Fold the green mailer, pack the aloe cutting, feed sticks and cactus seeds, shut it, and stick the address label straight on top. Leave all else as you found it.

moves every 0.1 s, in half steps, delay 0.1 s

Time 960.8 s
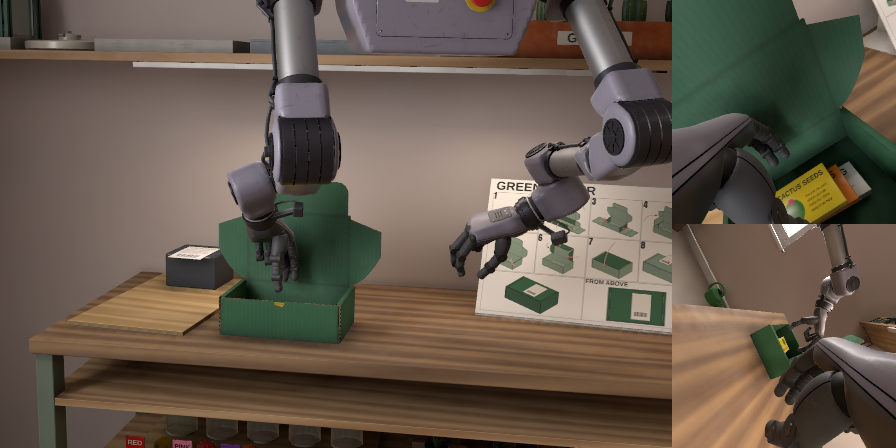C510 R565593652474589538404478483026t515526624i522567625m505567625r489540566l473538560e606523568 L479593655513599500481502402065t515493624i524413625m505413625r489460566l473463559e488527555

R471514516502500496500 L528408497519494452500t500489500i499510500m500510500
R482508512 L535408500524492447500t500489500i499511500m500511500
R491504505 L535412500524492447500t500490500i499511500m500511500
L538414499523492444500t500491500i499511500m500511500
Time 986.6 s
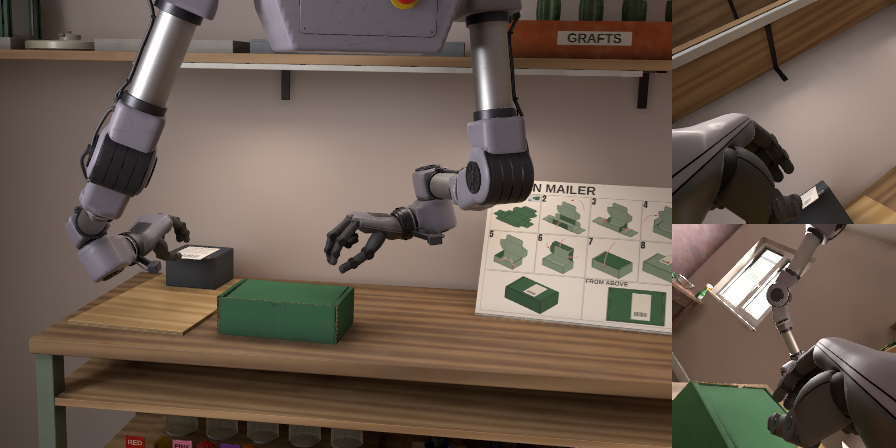C510 R505591658438576483429436470012t515533624i522561626m505561625r489540566l473537559e569541604 L420594698530553580482585450023t515472624i522434625m505435625r489460566l473462560e420538592

L491508516499486502500
L498502505
hold
hold
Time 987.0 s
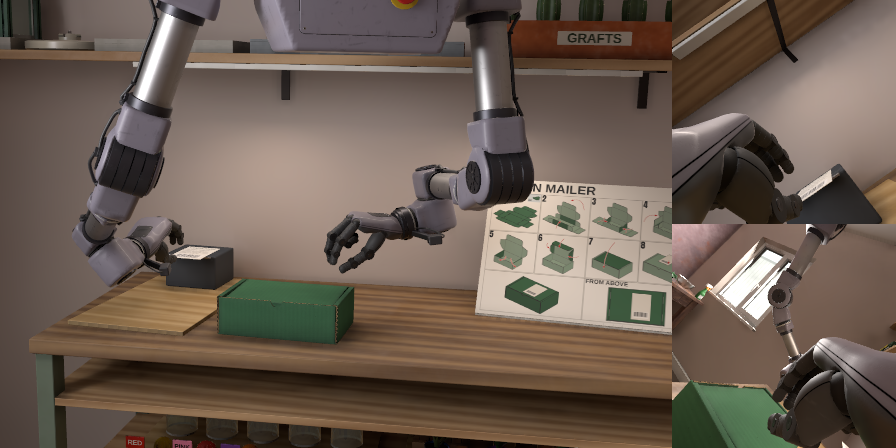C510 R505591658438576483429436470012t515533624i522561626m505561625r489540566l473537559e569541604 L418595701522553582486585449023t515472624i522434625m505435625r489460566l473462560e421538593

L500508509t500499500m500501500
L504516520t500495499i500502500m500503499r500500499l500500499
L509522528t500499500i500500501m500501500r500500501l500501500
L509526533500498500500t500496499i500502499m500502499r500500499l500500499
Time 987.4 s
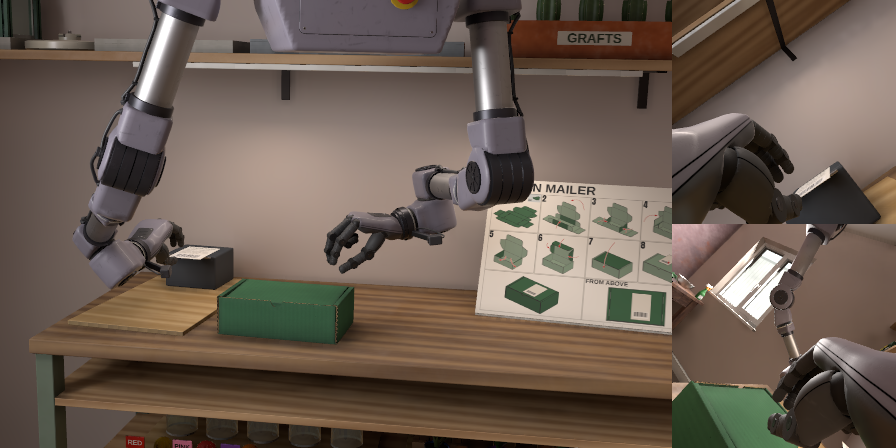C510 R505591658438576483429436470012t515533624i522561626m505561625r489540566l473537559e569541604 L419597704522553582486585449019t515470624i522435625m505436625r489460565l473462559e422538600

L511522540t500502501i500501500m500499500r500500501l500500501
L510512542
L509506535i500499501
L506502525
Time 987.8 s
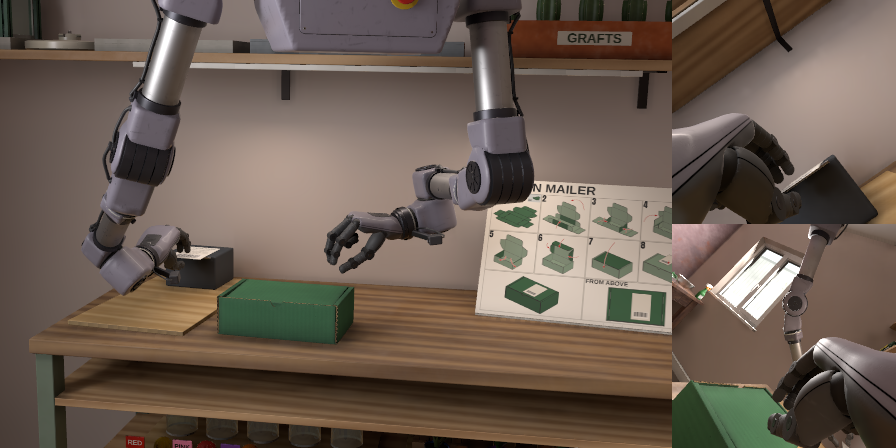C510 R505591658438576483429436470012t515533624i522561626m505561625r489540566l473537559e569541604 L421601713522553582487585449020t515471624i522436625m505436625r489460566l473462560e422535615

Ll500500499
hold
L500502500
Lt500498500i500503500m500501501
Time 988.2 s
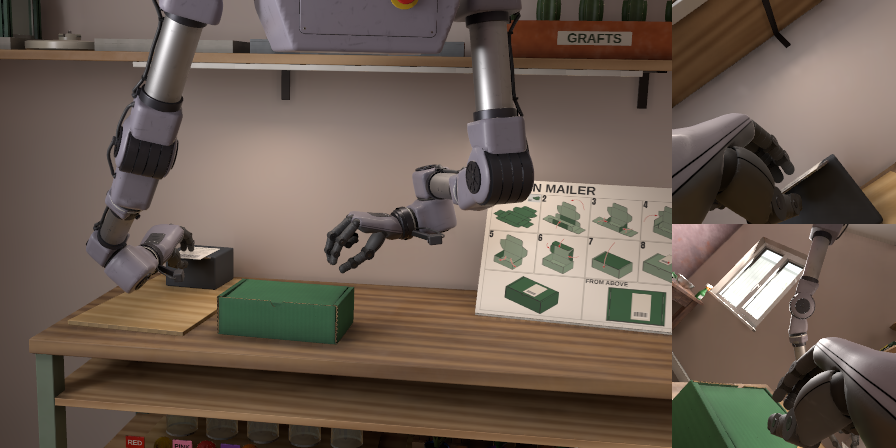C510 R505591658438576483429436470012t515533624i522561626m505561625r489540566l473537559e569541604 L422601715522553582487585449021t515471625i522435626m505436625r489460566l473462559e422534618

Lt500494500i499507500m500504501
Lm500505500
Lt500495500i499507500m500506500
Lt500495500i499507500m500506500
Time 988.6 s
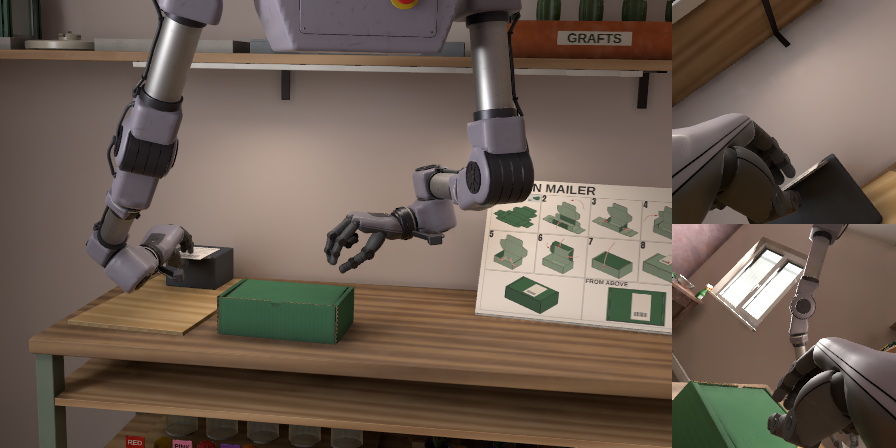C510 R505591658438576483429436470012t515533624i522561626m505561625r489540566l473537559e569541604 L422601715522553582487585449011t515466625i521441626m505440626r489460566l473462559e422534618

Lt500495500i499507499m500505500
Lt500495500m500506500
Lt500498500
Lt500494498i499506498m500503498r500500499
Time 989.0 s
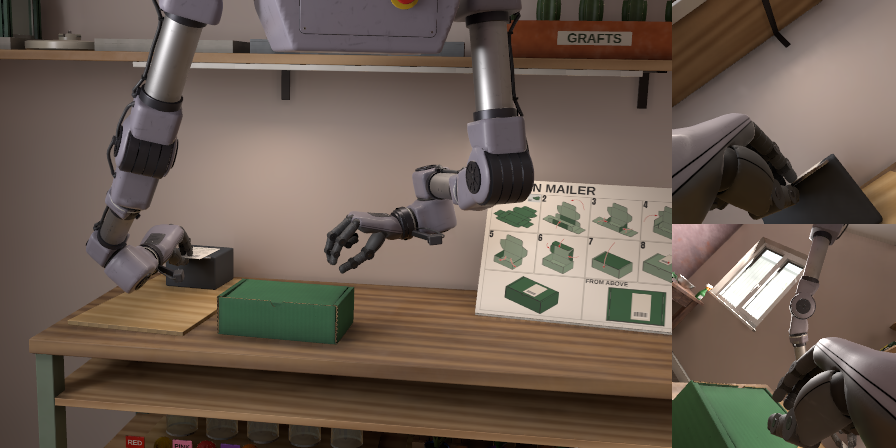C510 R505591658438576483429436470012t515533624i522561626m505561625r489540566l473537559e569541604 L422601715522553582487585449003t515463625i521446626m505445626r489460566l473462559e422534618

Lt501488495i499508497m500505496r500500497l500500498
L501500498t502485494i499510497m500507496
L501490498i499510496m500507496r500500497l500500497
L499478497t501490496r500500497
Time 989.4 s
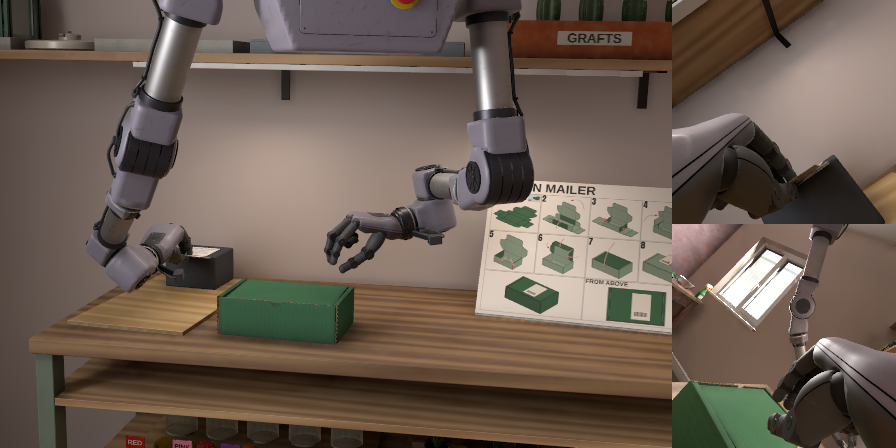C510 R505591658438576483429436470012t515533624i522561626m505561625r489540566l473537559e569541604 L422600715522553582487585449000t515459623i521447626m505446625r489460564l473462557e423535615

L500462496m500505497l500500498
L498450495r500500497l500500498
L499444497t502490496m500504498r500500497l500500498
L499440502
